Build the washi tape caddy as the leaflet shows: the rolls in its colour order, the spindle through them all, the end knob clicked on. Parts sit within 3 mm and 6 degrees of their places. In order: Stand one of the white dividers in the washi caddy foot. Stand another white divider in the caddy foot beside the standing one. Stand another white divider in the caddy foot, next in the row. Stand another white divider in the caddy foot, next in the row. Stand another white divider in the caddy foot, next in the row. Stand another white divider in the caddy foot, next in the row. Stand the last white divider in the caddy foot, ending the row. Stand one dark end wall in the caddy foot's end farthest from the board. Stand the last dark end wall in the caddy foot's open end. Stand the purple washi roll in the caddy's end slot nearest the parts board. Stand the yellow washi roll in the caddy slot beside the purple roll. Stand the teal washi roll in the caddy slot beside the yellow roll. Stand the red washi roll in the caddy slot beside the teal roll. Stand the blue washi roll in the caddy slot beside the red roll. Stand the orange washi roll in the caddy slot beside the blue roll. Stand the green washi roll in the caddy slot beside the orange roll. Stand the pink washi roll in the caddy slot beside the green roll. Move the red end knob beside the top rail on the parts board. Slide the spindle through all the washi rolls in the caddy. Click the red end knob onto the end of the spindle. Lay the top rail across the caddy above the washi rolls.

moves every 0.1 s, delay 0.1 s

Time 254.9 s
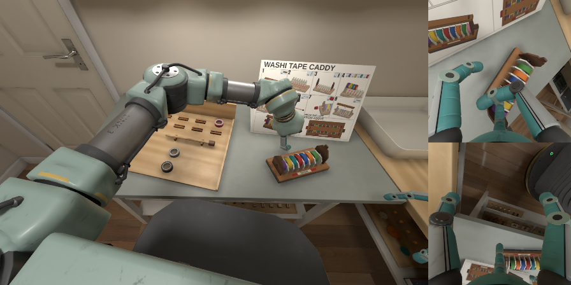C550 R627611277500600500402500520142t500418647i571541647m429541647e642551208 L567612355547586518588455484058t500472601i536479647m465480646e470550334 E512550

L436509535514523535500
L436510535514523535500
L436510535514523535500t500500499
L436510534514523534500
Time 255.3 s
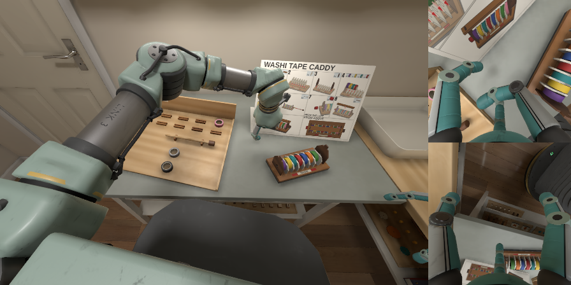C550 R627611277500600500402500520142t500418647i571541647m429541647e642551208 L546616366518596524590494457058t500472602i536479647m465480646e470541334 E512550

L437510534514523534500
L440509532513522532500t500500501
L444509530512520530500
L450508527511518527500e500505501
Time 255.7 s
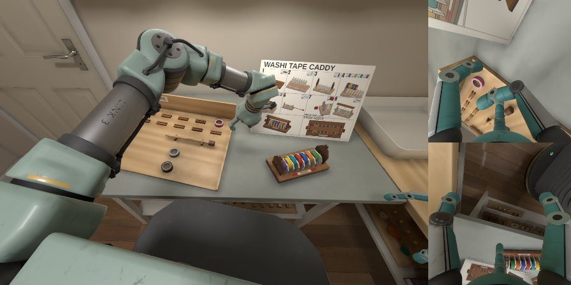C550 R627611277500600500402500520142t500418647i571541647m429541647e642551208 L525620378490592537571533438058t500472601i536479647m465480646e471536333 E512550

L455509523510515524500e495512503
L463513518508513520500t500500499e493520505
L470516514507510515500
L481512509504506510500
